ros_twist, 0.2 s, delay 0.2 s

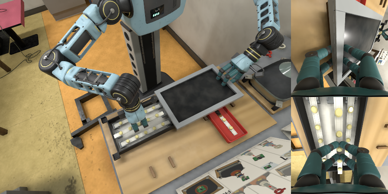R 411 -363 855, 6 -2 -100, 98 -17 6, 0, tips 19 -8 130, 19 7 130, -19 8 130, -19 -7 131. L 469 51 841, -12 -65 -75, -13 -74 66, 13, tips 19 14 128, 19 -14 129, -19 -15 129, -19 13 127. Base. Camera 655 -426 1423, -49 23 -84, 57 82 -10

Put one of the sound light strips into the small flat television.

right_twist: {linear: {x: -0.003, y: -0.001, z: -0.005}, angular: {x: 0.00, y: 0.00, z: 0.00}}
right_gripper: {position: 0.000}
right_thumb: {thumb_x: 0.000, thumb_y: 0.000, thumb_z: 0.000}
right_index: {index_x: 0.000, index_y: 0.000, index_z: 0.000}
right_middle: {middle_x: 0.000, middle_y: 0.000, middle_z: 0.000}
right_ring: {ring_x: 0.000, ring_y: 0.000, ring_z: 0.000}
left_twist: {linear: {x: 0.000, y: 0.000, z: 0.000}, angular: {x: 0.00, y: 0.00, z: 0.00}}
left_gripper: {position: 0.000}
left_thumb: {thumb_x: 0.000, thumb_y: 0.000, thumb_z: 0.000}
left_index: {index_x: 0.000, index_y: 0.000, index_z: 0.000}
left_middle: {middle_x: 0.000, middle_y: 0.000, middle_z: 0.000}
left_ring: {ring_x: 0.000, ring_y: 0.000, ring_z: 0.000}
cmd_vel: {linear: {x: 0.000, y: 0.000}, angular: {z: 0.00}}
